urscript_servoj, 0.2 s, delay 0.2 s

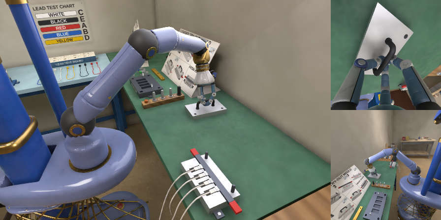R joints -10 43 32 73 -40 81 126, 568 178 47, 8 -34 -94, 17 -92 35, 0, tips 0 -10 145, 5 0 145, -5 0 144. Torso joints 427. Base. Camera 311 -578 532, 7 83 -55, 99 -11 -4
servoj([-0.1671, 0.7506, 0.5593, 1.2785, -0.7064, 1.4095, 2.2076])
rq_move(255)
set_thumb([0.000, -0.010, 0.145])
set_index([0.005, 0.000, 0.145])
set_middle([-0.005, 0.000, 0.144])
set_torso([0.427])
set_base([0.000, 0.000, 0.0000])

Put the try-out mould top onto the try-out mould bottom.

servoj([-0.1652, 0.7437, 0.5616, 1.2786, -0.7023, 1.4134, 2.2046])
rq_move(204)
set_thumb([0.000, 0.013, 0.130])
set_index([-0.024, -0.014, 0.119])
set_middle([0.023, -0.013, 0.120])
set_base([0.000, 0.000, 0.0001])
